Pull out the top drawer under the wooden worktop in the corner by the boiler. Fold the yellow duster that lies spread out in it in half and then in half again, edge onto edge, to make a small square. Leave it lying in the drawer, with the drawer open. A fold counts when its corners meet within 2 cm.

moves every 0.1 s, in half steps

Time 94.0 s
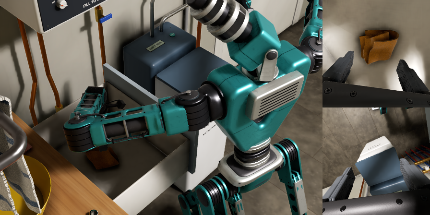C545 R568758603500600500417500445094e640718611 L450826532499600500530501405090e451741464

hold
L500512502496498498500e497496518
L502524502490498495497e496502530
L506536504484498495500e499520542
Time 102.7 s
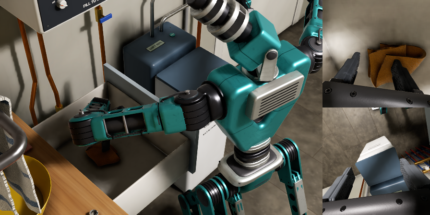C545 R568758603500600500417500445094e640718611 L449844544494599512544513411066e452749476

L495492522
L497478514494504498497
L500462500488506495504
L501454482488508493500
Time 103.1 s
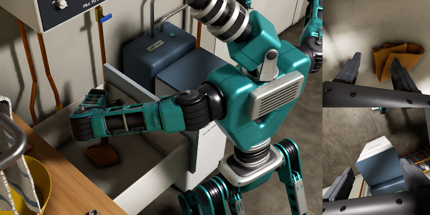C545 R568758603500600500417500445094e640718611 L448839546496600507542508410062e452748478

L504454468488512495521
L505456458492514497500
L507460454496514498514
L507468460496510498500
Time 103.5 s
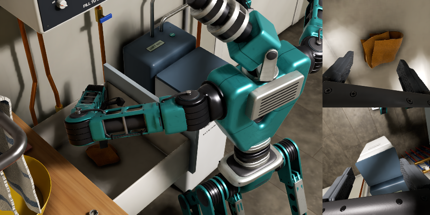C545 R568758603500600500417500445094e640718611 L450828537499600501532501405090e451743470

L504478474498506500500
L503490488498504500500
L500498496
hold
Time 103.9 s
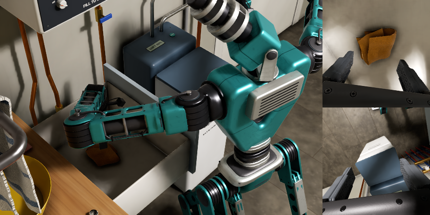C545 R568758603500600500417500445094e640718611 L450826534499600500530500404090e451741467

hold
L504506500498496498500
L506514502498490498500
L510524505496482498500
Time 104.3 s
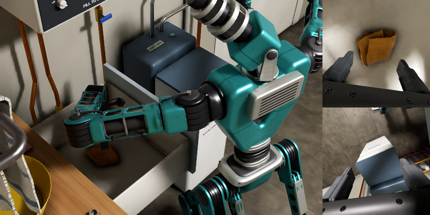C545 R568758603500600500417500445094e640718611 L451827535500600499533499406090e451742468

L514534507494476498500
L515540509494472498500
L517542509492470495500
L515540509494474496500e504518534
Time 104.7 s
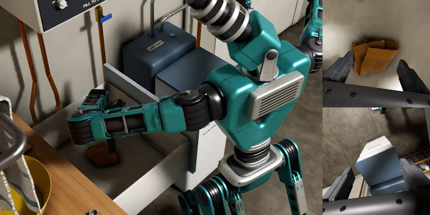C545 R568758603500600500417500445094e640718611 L454837537505600494554492416090e451747474

L512536507494480498500e504516528
L508530505496486498500e503512520
L506528502498492498500e503514514
L502526502
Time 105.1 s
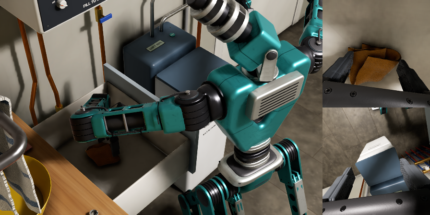C545 R568758603500600500417500445094e640718611 L456844537507599491561489422090e452750479

L500526500498500500500
L498524500
L500520500500500500497
L500510500500500500496
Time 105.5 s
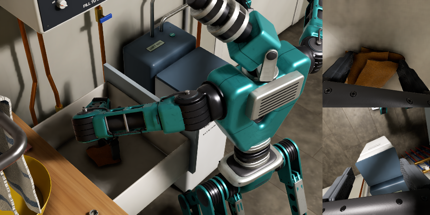C545 R568758603500600500417500445094e640718611 L456848537507599491561488422090e453753481

L500504500500500500509
hold
hold
hold
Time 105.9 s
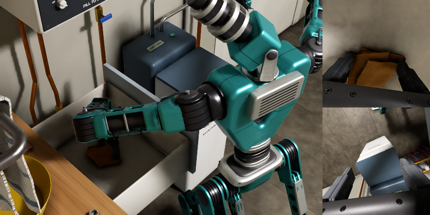C545 R568758603500600500417500445094e640718611 L456848538506599491562489422089e453753481

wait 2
L502502496498502498497
L504502494498504498500
L506500494500506500500
L509500493500506500497
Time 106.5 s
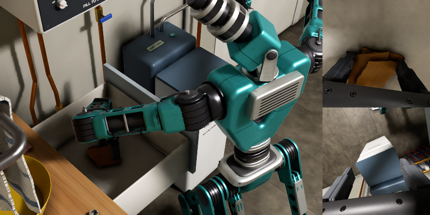C545 R568758603500600500417500445094e640718611 L457848537506599491559489420083e453752481

hold
L502502498498502498497
hold
L500502500500500500497
